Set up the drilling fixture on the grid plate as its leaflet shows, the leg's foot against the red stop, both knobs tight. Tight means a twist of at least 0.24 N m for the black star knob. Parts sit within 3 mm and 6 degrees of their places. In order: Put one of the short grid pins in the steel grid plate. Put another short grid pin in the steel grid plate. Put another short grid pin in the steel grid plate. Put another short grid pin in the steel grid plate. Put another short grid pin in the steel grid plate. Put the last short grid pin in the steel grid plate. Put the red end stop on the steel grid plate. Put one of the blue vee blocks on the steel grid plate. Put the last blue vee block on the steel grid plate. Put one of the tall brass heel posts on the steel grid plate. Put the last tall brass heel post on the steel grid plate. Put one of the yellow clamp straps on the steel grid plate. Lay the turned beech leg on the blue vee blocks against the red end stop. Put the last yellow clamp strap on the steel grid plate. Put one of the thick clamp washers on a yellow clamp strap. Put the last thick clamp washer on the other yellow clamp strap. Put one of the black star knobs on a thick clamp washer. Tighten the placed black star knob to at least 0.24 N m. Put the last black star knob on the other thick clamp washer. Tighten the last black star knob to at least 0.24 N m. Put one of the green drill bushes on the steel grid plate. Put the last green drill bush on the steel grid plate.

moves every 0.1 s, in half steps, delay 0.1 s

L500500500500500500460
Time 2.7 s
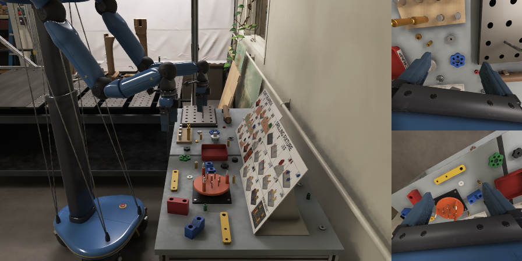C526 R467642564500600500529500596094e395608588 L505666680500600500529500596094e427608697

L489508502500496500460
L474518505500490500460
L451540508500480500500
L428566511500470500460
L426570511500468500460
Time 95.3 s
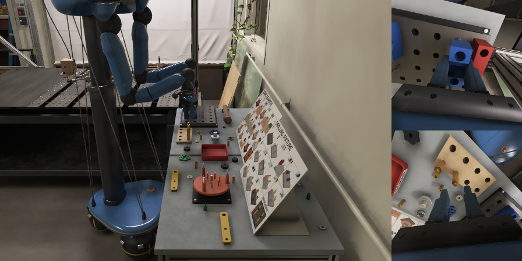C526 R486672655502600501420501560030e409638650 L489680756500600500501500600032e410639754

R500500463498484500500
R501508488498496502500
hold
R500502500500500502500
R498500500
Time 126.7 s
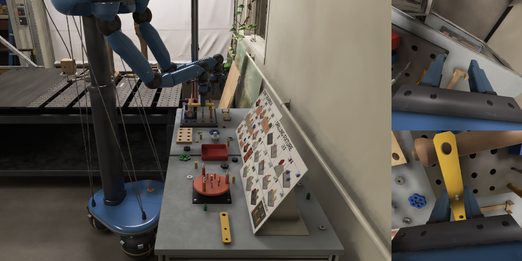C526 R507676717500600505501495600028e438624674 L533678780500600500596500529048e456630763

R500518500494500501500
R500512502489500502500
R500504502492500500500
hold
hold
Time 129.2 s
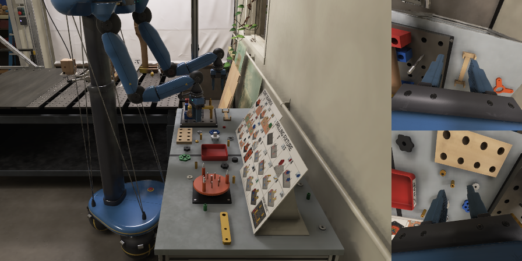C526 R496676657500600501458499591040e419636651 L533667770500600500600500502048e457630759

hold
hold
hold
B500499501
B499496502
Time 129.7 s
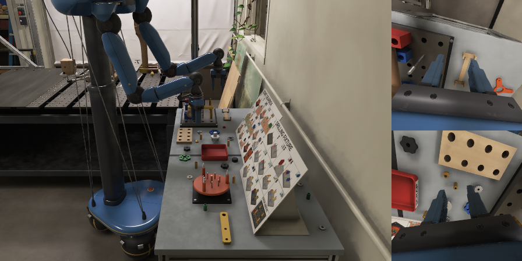C526 R496676657500600500458500591040e419636651 L533667770500600500600500502048e457630759

B498493503
R498498498 B498490504
B498487505
B497483506
B496481507
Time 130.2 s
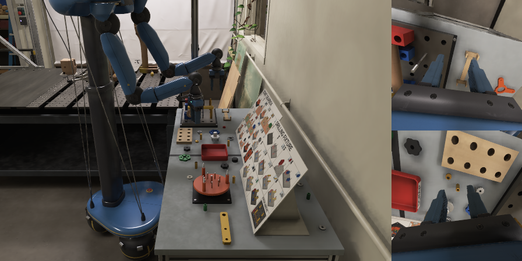C526 R495676654500600500457500590040e417636645 L530667768500600500600500504048e453630755

B496478508
B496475509
B495473510
B494471512
B494468513
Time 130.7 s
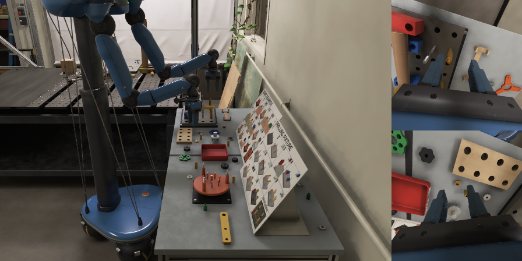C526 R491676645500600500454500589040e414636633 L522667760500600500600500507048e446630744

B494465513
B494462514
B493460515
B492458516
B492456517
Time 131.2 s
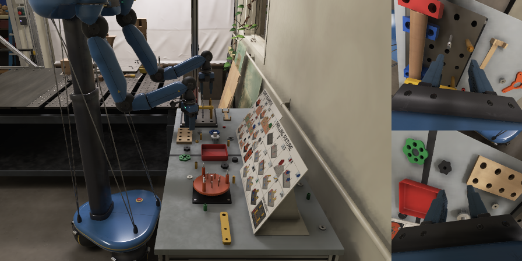C526 R486676631500600500449500586040e409636615 L511667748500600500599500513048e435630727

B492454518
B492452518
B491450519
B491448520
B491447520
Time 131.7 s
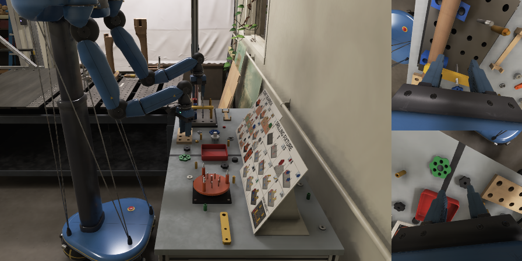C526 R481676613500600500443500582040e406636591 L497667731500600500598500520048e423630705

B491445521
B490444521
B490443522
B490443522
B490441522
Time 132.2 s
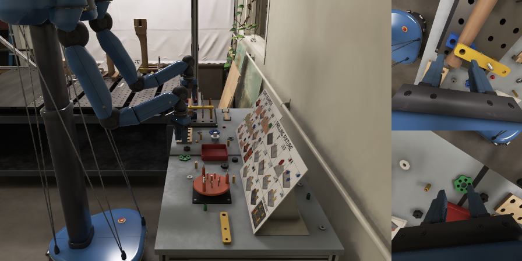C526 R477676592500600500436500577040e404636563 L483667711500600500596500528048e411630678

B490440523
B490440523
B490440523
B490438523
B490438523
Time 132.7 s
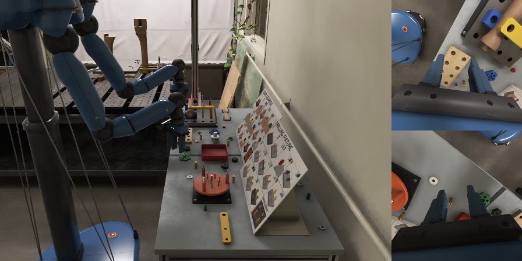C526 R475676568500600500430500571040e404636533 L470667687500600500593500537048e401630648

B489439524
B489439524
B490439523
R500500500 B490439523
B490440523
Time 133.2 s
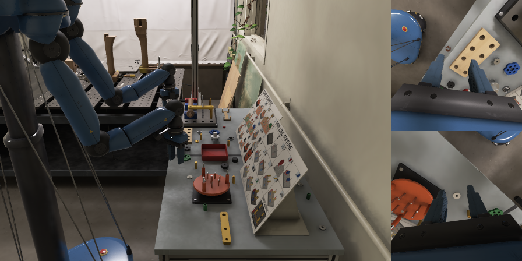C526 R474676544500600500423500564040e407636502 L459666662500600500589500545048e394630617

B490441522
B490441522
B490442522
B490443522
B490445521
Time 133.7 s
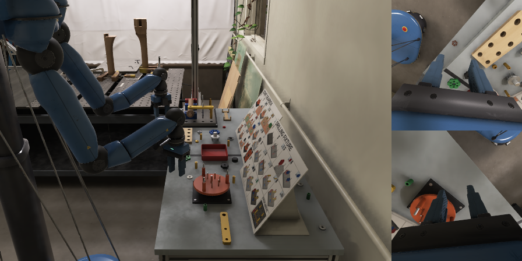C526 R476676523500600500419500558040e411636479 L451667640500600500585500552048e390630593

B491446521
B491448520
B491449519
B491451519
B492453518
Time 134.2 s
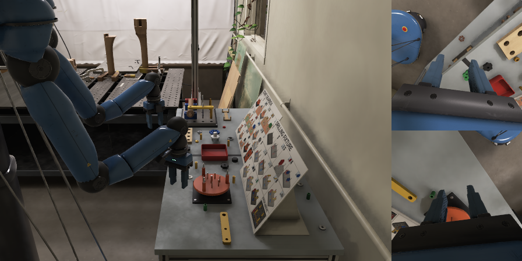C526 R479676501500600500414500551040e420636449 L444667615500600500581500559048e388630560

B492455517
B492457516
B493459516
B494462515
B494464514
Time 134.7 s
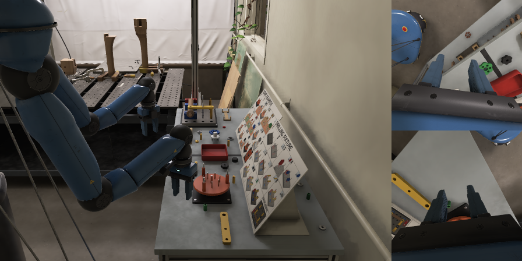C526 R483676484500600500411500545040e427636430 L441666596500600500577500564048e388630538

B493466513
B494468512
B495471511
B495474510
B495477509
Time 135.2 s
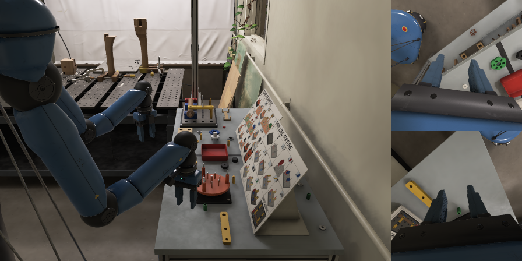C526 R486676472500600500409500541040e433636415 L439666581500600500573500568048e389630522

B496480507
B497483506
B498485506
B498488505
B498491503
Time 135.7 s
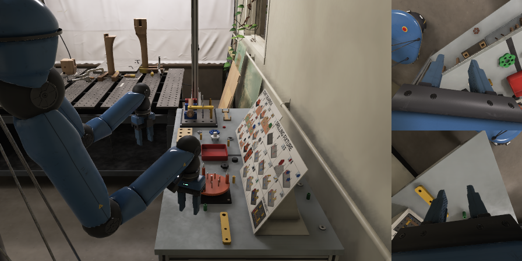C526 R489676466500600500408500538040e436636408 L438666574500600500571500570048e390630513

B499494502
hold
B500497502
B502489504
B504478508
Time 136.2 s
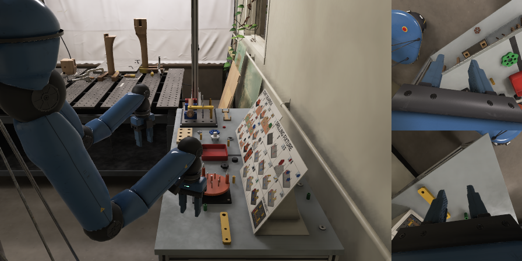C526 R489676464500600500407500537040e438636405 L438667572500600500571500571048e391630510

B505468512
B507459516
B509451519
B510445521
B511441523
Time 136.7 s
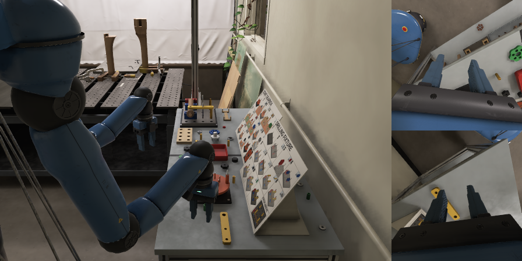C526 R502676453500600500405500532040e455636391 L444666558500600500567500575048e402630493

B512438525
B512437526
B512438525
B511439524
B510443522
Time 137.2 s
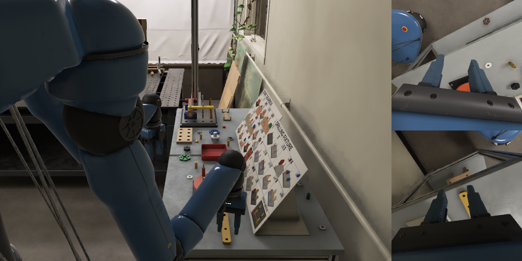C526 R522676439500600500403500523040e482636373 L455666538500600500559500581048e419630469

B509449520
B508457517
B507465514
B505475510
B502485506
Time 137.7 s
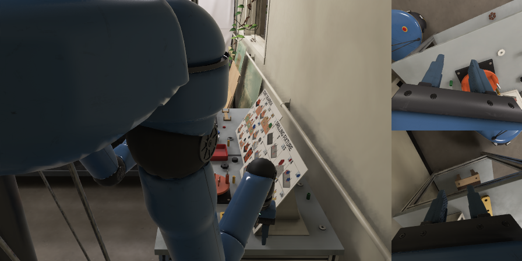C526 R538676430500600500401500516040e500636362 L464666524500600500554500584048e431630454

B501495502
B503497502
B508494504
B513488506
B518484508
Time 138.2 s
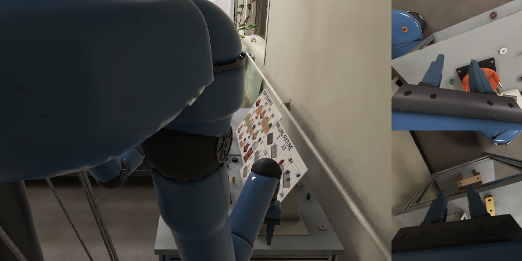C526 R540676431500600500401500514040e506636363 L465666524501600500552500585048e435630454

B523480511
B526477513
B529475514
B531473515
B533472517
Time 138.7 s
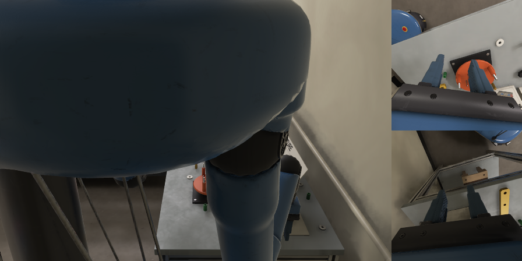C526 R557676437500600500400500510040e526636367 L478666525500600500548500588048e451630455

B534471517
B535470517
B533471516
B532472516
B530474515
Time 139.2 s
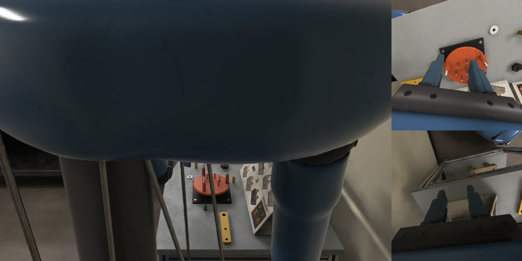C526 R578676446500600500400500503040e550636375 L493667529500600500542500591048e469630457

B527477514
B523480512
B519483509
B515487507
B510491505
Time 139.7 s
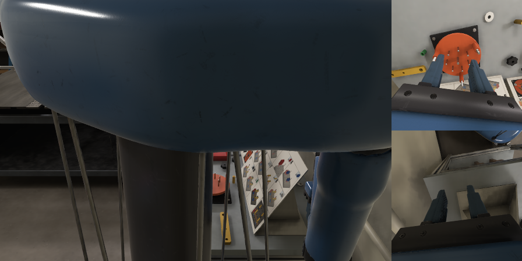C526 R591676453500600500400500499040e566636380 L502667533500600500538500592048e482630459

B505495503
hold
hold
hold
hold
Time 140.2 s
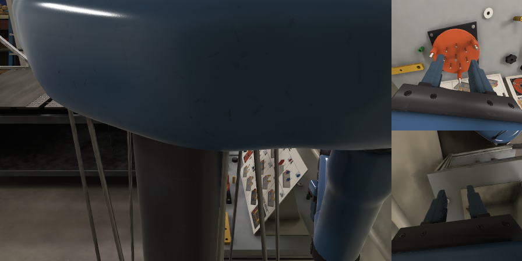C526 R593676454500600500400500498040e567636381 L503667533500600500537500593048e483630459

hold
R506500501 L503500497500502500497
R522500503 L506498481502510500500
R542502513500502500500 L510498461502522498500
R558508545 L520502429506540499500
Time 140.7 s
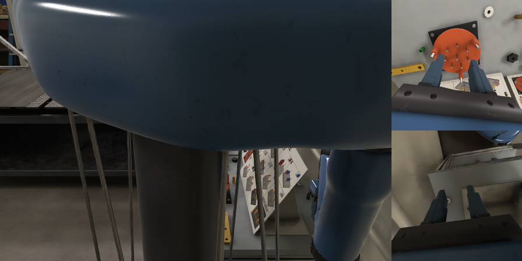C526 R597676455500600500400500498040e570635383 L504666530500600501543499590048e483632455

R560516574500504500500 L530508400508556500500
R532514579 L533518384504564501500
R500510566 L534528381498566502500
R490508537500502498500 L532538382493566503500
R494506511 L529548384491564504500
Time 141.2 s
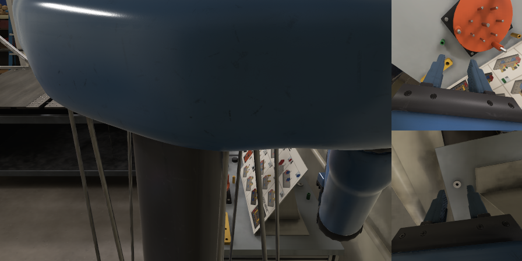C526 R605680473499600500400499501040e576627399 L513671502501600504584497554045e477639430

R498504500 L529556387495562503500
L527556393498558502500
L523544415498546500500
L517530440498534498500
L509520469498518500500
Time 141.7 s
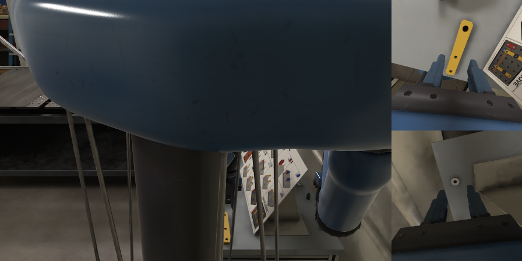C526 R605681473500600500400500501040e576627399 L520684474499600501600500505045e467639415

L502512490
L502506500
hold
hold
hold
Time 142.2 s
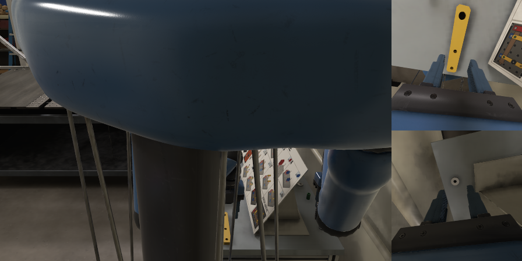C526 R604681473500600500400500501040e576627399 L521687472499600500600501500045e466638415

hold
R502520502 L498512500
R503542505 L496528501500502498500
R505562507 L496546501
R506574510 L496558501
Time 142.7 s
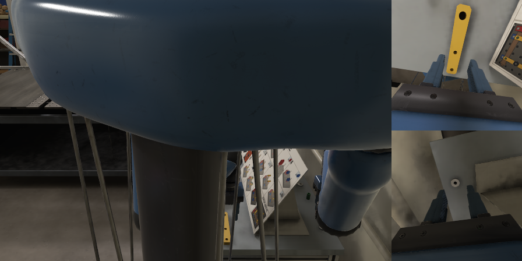C526 R605687474500600500400500501040e576627400 L520691472500600500600500499045e466638414

R507572508 L496554499
R505558505 L496542499
R502536502 L498526500
R500516500 L500514500
R498506500
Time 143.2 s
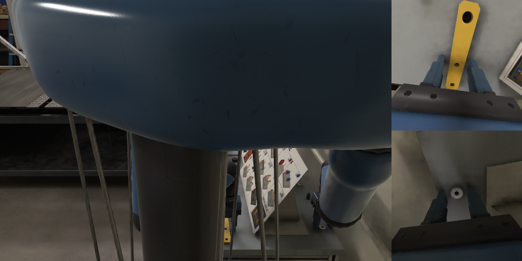C526 R606703476500600500400500501040e578624404 L520703472500600500600500499045e465638414

hold
R500500500
R500500500500500500460 L500500500500502500460
L500500500500502500460
L500500500500500500460
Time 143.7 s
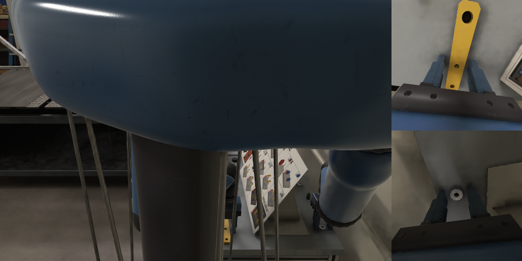C526 R606704476500600500400500501040e578624404 L520703472500600500600500498045e465638414

hold
L500498500500500500470
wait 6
R500500498
L500498498
R502500498
hold
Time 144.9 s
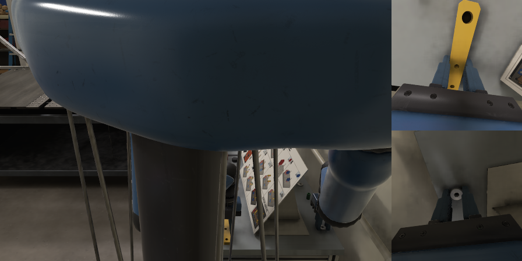C526 R606704475500600500400500501023e578624404 L520703472500600500600500498028e465638414

hold
hold
R498470500 L500468500
R500442500 L500438500
R500432498 L500426498
R499430494 L504430499500496500500
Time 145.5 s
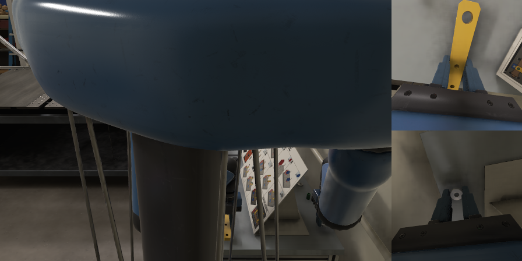C526 R606695475500600500400500501023e577626401 L520695472500600500600500498028e465638414

R500426471500510502500 L529436500500478500500
R502428443500522502500 L557442502500456500500
R505436413500534500500 L581448505500440500500
R507448393498542500500 L589458505500434500500
R504464407498536502500 L575470502500444500500
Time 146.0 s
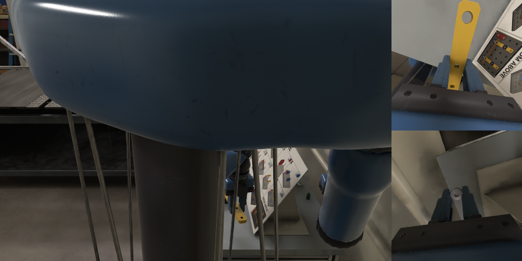C526 R607676461500600501402500521023e573633386 L534679473500600500594500535028e476639424

R502480433498526502500 L551482501500460500500
R500490463498514500500 L524490501500480500500
hold
hold
hold
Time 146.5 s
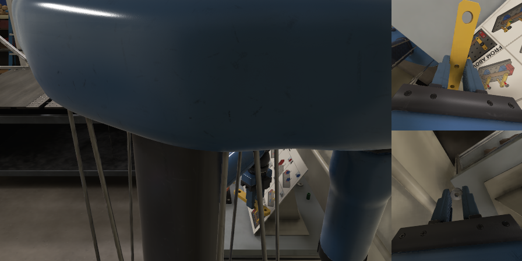C526 R607672448500600500407500536023e571635380 L543676473500600500582500557028e481638428

hold
hold
R500500498 L500498498
R500500498
hold
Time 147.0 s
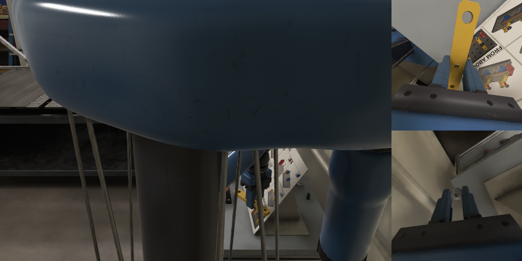C526 R608672448500600500407500536023e571635380 L543676473500600500582500557028e481638428

hold
hold
B497503500
B492508499
B486514498
B480519497
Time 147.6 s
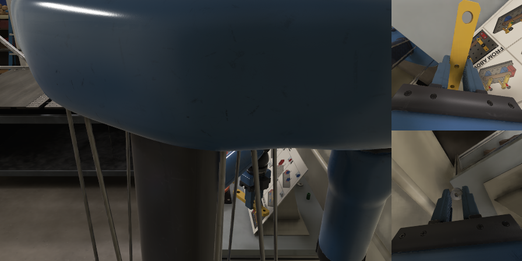C526 R606673448500600500407500536023e569635380 L542677473499600500582501557028e479638427

L492496498 B475524496
B472529496
B469532496
B466533495
B465535495
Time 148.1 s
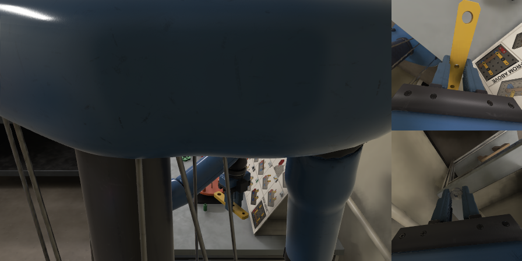C526 R584672443500600500407500538023e544635375 L520676469500600500583500555028e454638424

B465536495
B464536494
B465534495
B468532496
B471529496
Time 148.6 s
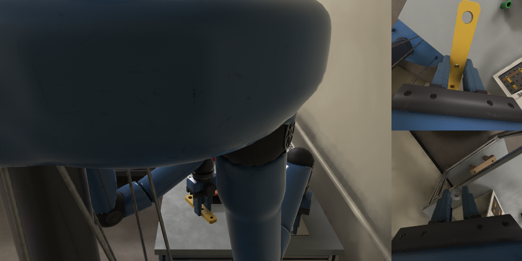C526 R560672437500600500408500540023e522635371 L497676465500600500584500554028e433638422

B475525496
B479521497
B484516497
B490510498
B495505499
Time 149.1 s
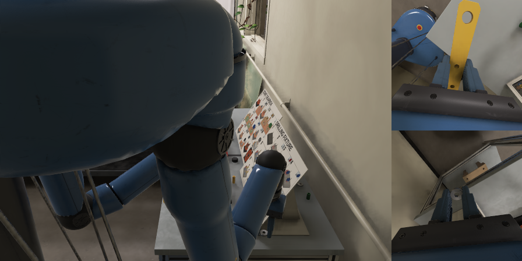C526 R542672434500600500409500541023e502635368 L479676462500600500585500552028e414638420

B499504500
B501510499
B502520498
B502530497
B503537496
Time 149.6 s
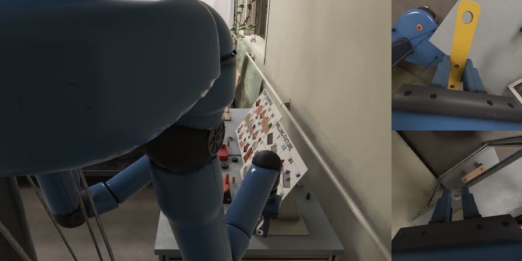C526 R538673437499600500409499541023e496635373 L476676466499600500585500552028e408638426

B503544496
B504550495
B504554494
B505556494
B505559494
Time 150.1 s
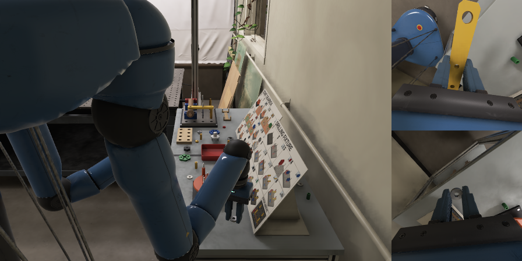C526 R519672454500600500410500543023e476635392 L457676484500600500586500550028e389638446

B505559494
B504558494
B504556494
B504552494
B504546495
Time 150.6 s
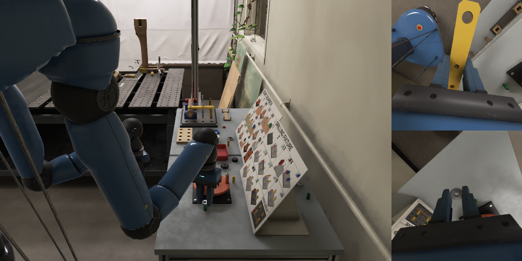C526 R499672473500600500411500545023e457635409 L438676505500600500587500548028e372638465

B503540496
B503533497
B502525497
B501517498
hold
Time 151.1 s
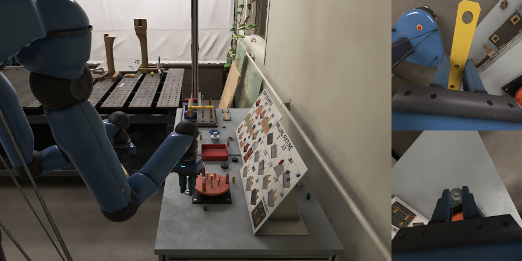C526 R485672488500600500411500547023e442635424 L424677520500600500588500547028e357638482

B501502500
B503502500
B505505499
B507507499
B509510499
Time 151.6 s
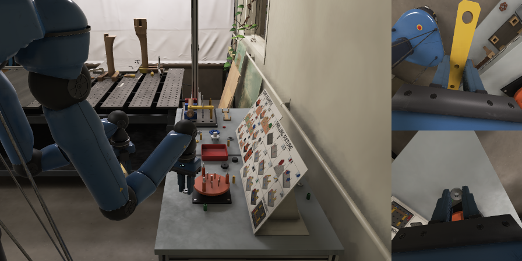C526 R486672489500600500412500547023e442635427 L425676521500600500588500547028e357638485

B511513499
B513515498
B515516497
B517517497
B519519497
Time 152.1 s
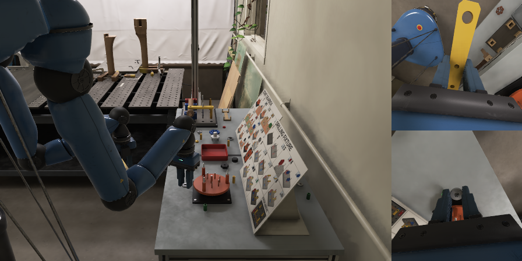C526 R485672499500600500412500547023e441635438 L424676532500600500589500546028e357638496

B521522497
B523524497
B525526497
B526528496
B528529496
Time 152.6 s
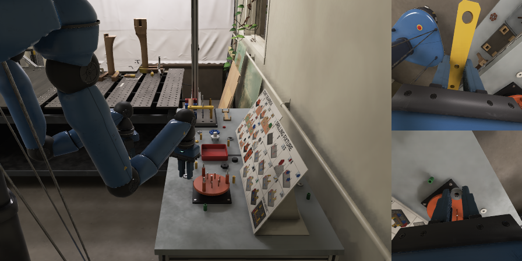C526 R485672516500600500412500548023e440635456 L424676550500600500589500545028e356638515

B529530496
B531532495
B532534495
B534535495
B534536495
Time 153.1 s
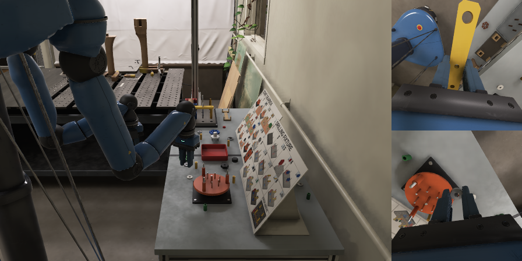C526 R485672539500600500413500550023e439635480 L425676574500600500590500544028e357638541

B535537495
B536537495
B538538494
B538539494
B538541495
